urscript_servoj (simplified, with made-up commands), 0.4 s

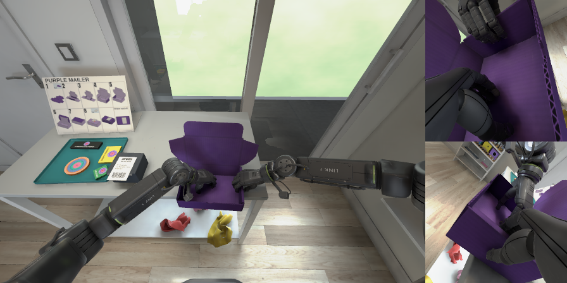R joints 78 52 -113 103 -59 26 116, 436 -117 841, 2 16 -99, 11 98 16, 11, tips 11 34 105, 18 57 104, 4 59 103, -10 59 102, -23 63 92. L joints 29 27 -50 102 -133 64 169, 458 27 814, 0 1 -100, -48 88 1, 45, tips 12 -11 104, 17 -68 104, 4 -69 104, -11 -71 102, -23 -72 92. Torso joints 742. Base. Head 0 45. Camera 132 -2 1415, 71 0 -71, 0 -100 0
right: servoj([1.3634, 0.9088, -1.9637, 1.8029, -1.0226, 0.4514, 2.0241])
right: rq_move(219)
right: set_thumb([0.011, 0.034, 0.105])
right: set_index([0.018, 0.057, 0.104])
right: set_middle([0.004, 0.059, 0.103])
right: set_ring([-0.010, 0.059, 0.102])
right: set_little([-0.023, 0.063, 0.092])
left: servoj([0.5113, 0.4784, -0.8786, 1.7860, -2.3273, 1.1104, 2.9428])
left: rq_move(114)
left: set_thumb([0.012, -0.011, 0.104])
left: set_index([0.017, -0.068, 0.104])
left: set_middle([0.004, -0.069, 0.104])
left: set_ring([-0.011, -0.071, 0.102])
left: set_little([-0.023, -0.072, 0.092])
set_torso([0.742])
set_base([0.000, 0.000, 0.0000])
set_head([-0.0013, 0.7852])

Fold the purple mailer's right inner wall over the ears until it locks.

right: servoj([1.6819, 0.9148, -2.1194, 1.9654, -1.1932, 0.4867, 2.4259])
right: rq_move(78)
right: set_thumb([0.013, 0.004, 0.102])
right: set_index([0.018, 0.079, 0.106])
right: set_middle([0.004, 0.080, 0.106])
right: set_ring([-0.010, 0.077, 0.103])
right: set_little([-0.023, 0.078, 0.090])
left: servoj([0.5060, 0.4746, -0.8869, 1.7631, -2.3329, 1.1055, 2.9351])
left: rq_move(106)
left: set_thumb([0.012, -0.010, 0.104])
left: set_index([0.017, -0.069, 0.105])
left: set_middle([0.003, -0.070, 0.105])
set_base([0.000, 0.000, -0.0005])
set_head([-0.0013, 0.7837])
